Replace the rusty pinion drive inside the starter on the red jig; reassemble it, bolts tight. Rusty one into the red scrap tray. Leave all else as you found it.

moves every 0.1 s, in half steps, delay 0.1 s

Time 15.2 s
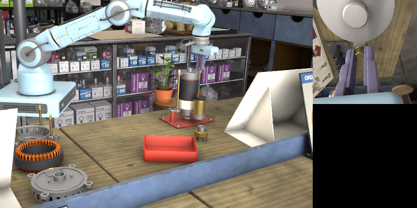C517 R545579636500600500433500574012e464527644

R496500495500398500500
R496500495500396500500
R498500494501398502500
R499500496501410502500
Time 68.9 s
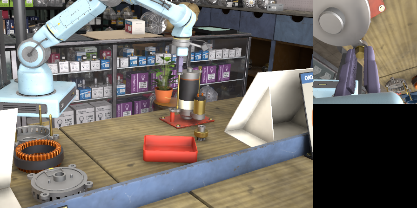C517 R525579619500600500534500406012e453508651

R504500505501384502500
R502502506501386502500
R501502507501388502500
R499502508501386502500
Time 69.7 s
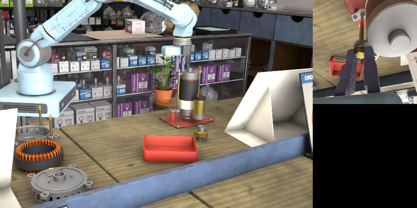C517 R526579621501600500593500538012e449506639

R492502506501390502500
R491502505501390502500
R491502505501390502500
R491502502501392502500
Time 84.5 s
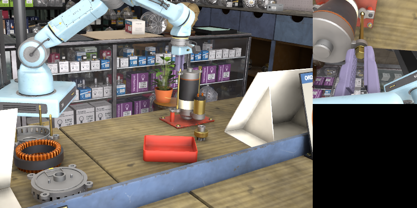C517 R523579619500600500437500422012e454510658

R500500500500478500500
R500500500500454500500
R502500499500424500500
R502500499500404500500
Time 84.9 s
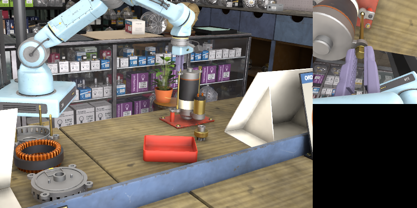C517 R524579619500600500452500412012e454510657

R503500500501394502500
R504502502501386502500
R504502502501386502500
R504502505501388502500e492494463
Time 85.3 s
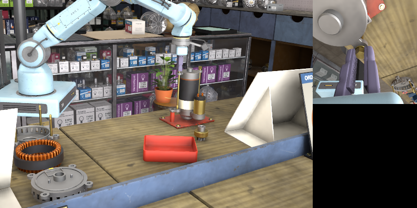C517 R524578619500600500517500401012e452508650

R502502506501386502500
R502502506501386502500
R501502507500388503500
R499502508500388503500
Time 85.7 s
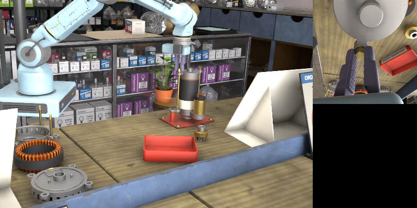C517 R526578620500600500590500457012e450507643

R498502507501386502500
R496502508501388502500
R495502506501388502500
R495502506501386502500
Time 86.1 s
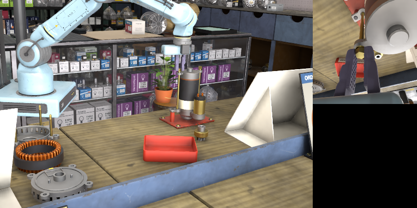C517 R526578621500600500592500539012e449506638

R494502505501386502500
R494502505501388502500
R492500503501388502500
R492498503500394500500
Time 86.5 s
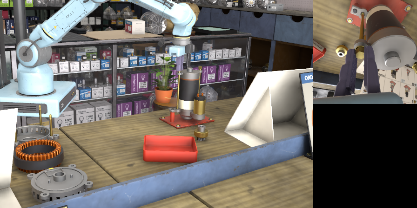C517 R525578622500600500531500595012e447505633

R493498501500396500500
R493496501501406502500e491502472
R496494501500432500500
R496494501500458500500
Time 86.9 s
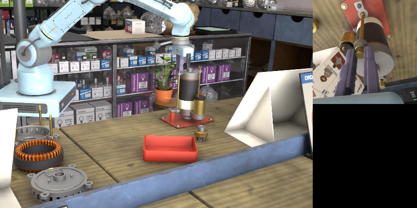C517 R524578622500600500457500590012e445505628

hold
R498494501500496500500
hold
hold
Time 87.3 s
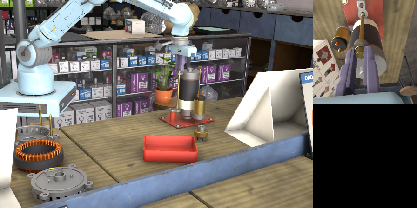C517 R523578622500600500440500580012e445505626

R498494501500488500500
R496494501500470500500
R496496501500444500500
R496496498501422502500
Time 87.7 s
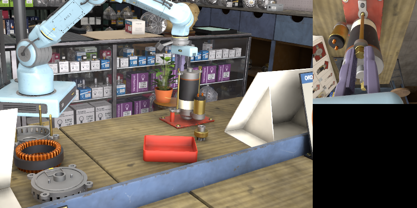C517 R523578621500600500428500570012e445505626

R496496498501410502500
R496498498500406500500
R498498497502404499500
R499498498503402500500
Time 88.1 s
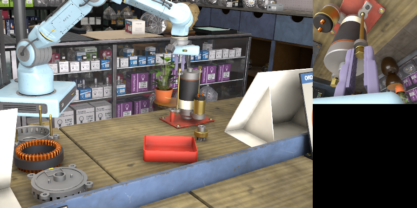C517 R523578620500600499400500510012e444506622

R500496497501406502500
R502496499501414502500
R500496500502434499500
R500494500502458499500
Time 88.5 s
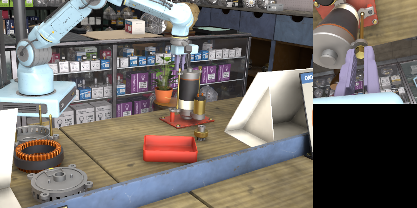C517 R523578619500600499416500446012e444508618

R500494503501480502500
hold
hold
R496494501502502499512
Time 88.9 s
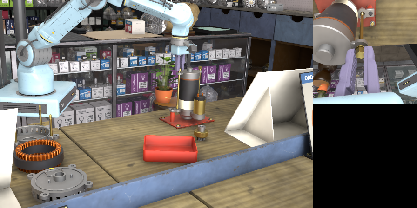C517 R523578619500600500424500435012e444509617

R492494499500504500500
R492496499500516500500e494498495
R496502501500534500500
R497502502500564500500
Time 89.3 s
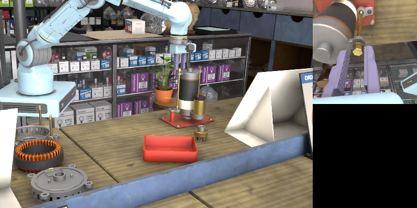C517 R522577619500600500419500441024e442508616

R496500508500590500500
R497502510500598500500
R499502508500600500500
R502500509500602500500
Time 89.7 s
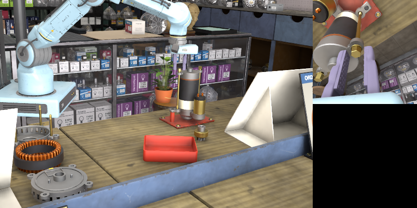C517 R521578621500600500400500503024e442506620

R505500509500606500500
R506502508500608500500
R506502508498606501500
R509500505498606501500e510500523
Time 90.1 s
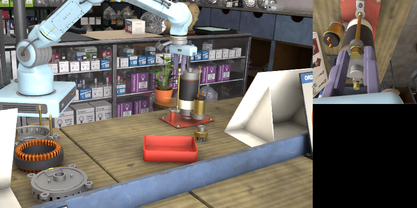C517 R522578622500600501425500566024e444505626

R511500504500608500500e510502520
R510502500500610500500e510504523
R510502500498610501500e512506526
R510502497498610501500
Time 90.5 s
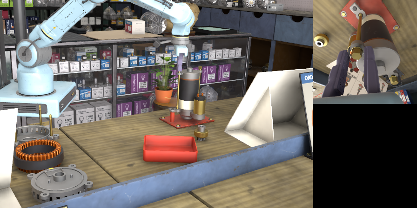C517 R524578623500600500507500600024e446505631

R510502497499606498500
R505500494500586500500
R499500493500560500500
R497502492500532500500
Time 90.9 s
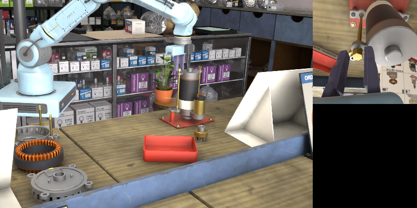C517 R526578622500600500569500572024e448506636

R498500497500512500500
R499500498500502500500
R500500500
R500500500500500500476
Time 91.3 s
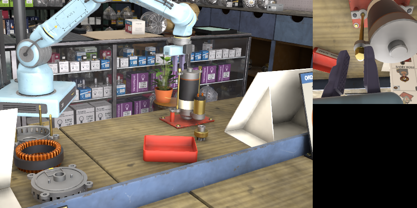C517 R525578622500600500576500565024e448506636

hold
R500500497
R500500497500490500500
R500500497500476500500
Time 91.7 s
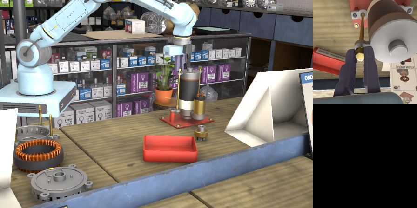C517 R525578622500600500576500565012e448506636

R500500500500452500500
R498500501500426500500
R497500500500408500500
R497500500500398500500
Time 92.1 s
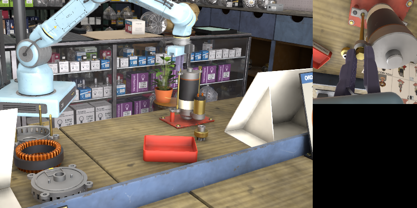C517 R525578622500600500542500591012e448506634

R497500500500396500500
R497498500500394500500
R497498500500398500500
R497496500500402500500
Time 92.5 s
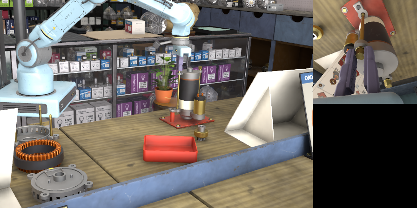C517 R524578622500600500477500597012e446505629

R497496500502418499500
R498496501502446499500e492502481
R498498501500470500500
R500498500
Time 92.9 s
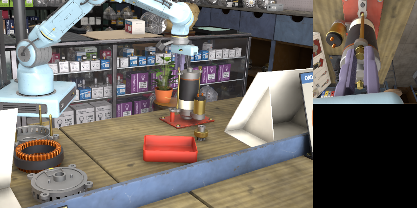C517 R523577622500600500425500566012e444506625

hold
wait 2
R500498500
R500496500
hold
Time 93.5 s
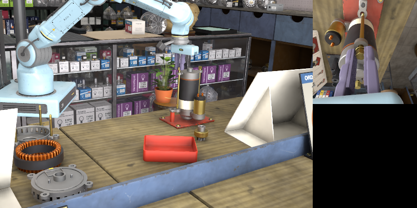C517 R523577622500600500423500564012e444506625

hold
hold
R500506500
R500512500500498500500
R500510500500488500500
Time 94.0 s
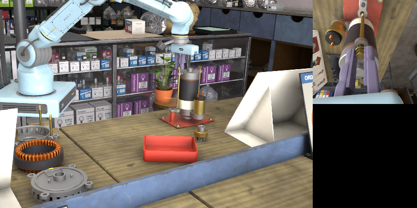C517 R523577622500600500423500564012e444506625

R499504498500476500500
R498502501503460500500
R498502501503452500500
R498502501500466500500
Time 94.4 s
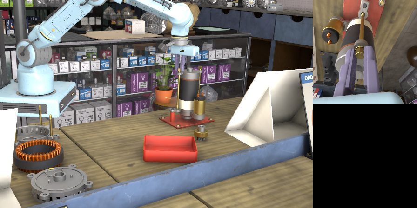C517 R523578621500600499416500555012e444506623

hold
hold
R497502502500498500511
R492502503500500500500
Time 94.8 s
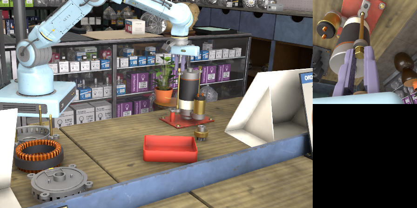C517 R523578621500600500407500538013e444506623

R494500505500514500500
R498500504500536500500
R504500505500566500500
R505500506500592500500
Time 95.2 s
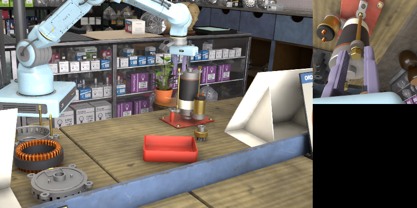C517 R522578622500600500413500549024e443505624

R508498507500604500500
R511500504500606500500
R511500501500606500500
R510500500500610500500e512504519
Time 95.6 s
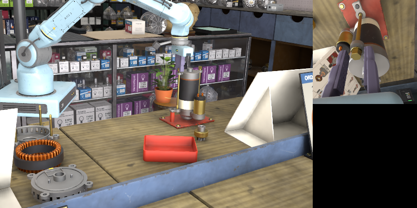C517 R523578623500600500469500595024e445505629

R509500498500610500500
R511502494500612500500
R511500494500610500500
R508500494498612501500
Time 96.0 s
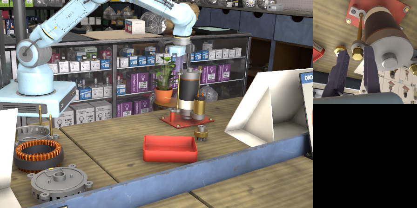C517 R526578623500600500549500587024e448506634

R505500491498610501500
R503500490500610500500
R500500490499612498500
R498500491499612498500
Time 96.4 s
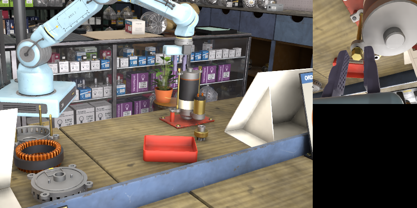C517 R527579621500600500595500531024e450508639

R498500491500610500500
R494500489500610500500
R493500491500612500500e502500519
R491500495500606500500e501500517
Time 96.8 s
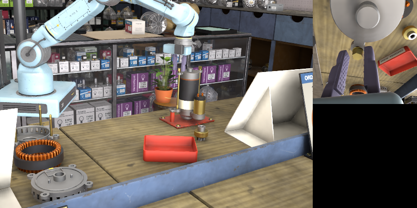C517 R527578619500600500586500450024e452508645

R492500496500598500500
R492500503499574498500
R495500506499544498500
R496500505500520500500
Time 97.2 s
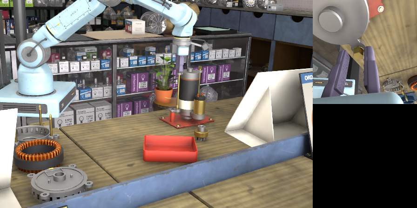C517 R525578618500600500524500403024e452508649

hold
R500500503500500500500
hold
hold
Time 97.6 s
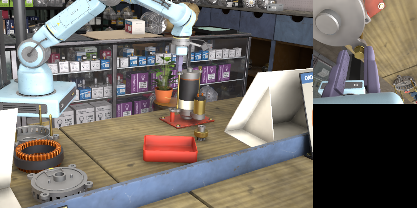C517 R524578619500600500514500401024e452508650

R501500502500506500500
R500500500500516500500
R498500501500530500500
R497500500500540500500
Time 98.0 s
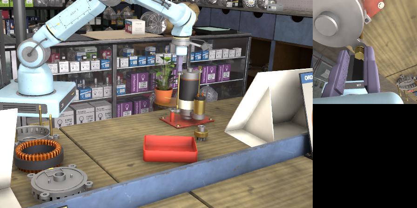C517 R524578619500600500508500400024e452508651

R497500502500534500500
R498500504500522500500
R498498501500512500500
hold
